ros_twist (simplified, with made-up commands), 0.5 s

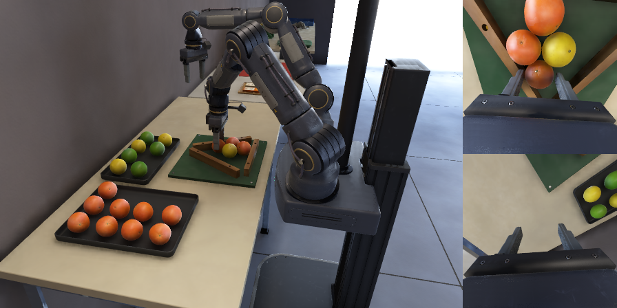R 561 -282 230, 0 0 -100, 50 86 0, 68. L 411 -85 44, 0 0 -100, 0 100 0, 60. Base. Camera 116 1043 628, 19 -86 -48, -98 -22 1

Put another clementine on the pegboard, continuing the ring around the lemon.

right_twist: {linear: {x: 0.000, y: 0.000, z: 0.000}, angular: {x: 0.00, y: 0.00, z: 0.00}}
right_gripper: {position: 0.068}
left_twist: {linear: {x: 0.006, y: 0.085, z: 0.076}, angular: {x: 0.00, y: 0.00, z: 0.04}}
left_gripper: {position: 0.068}
cmd_vel: {linear: {x: 0.000, y: 0.000}, angular: {z: 0.000}}
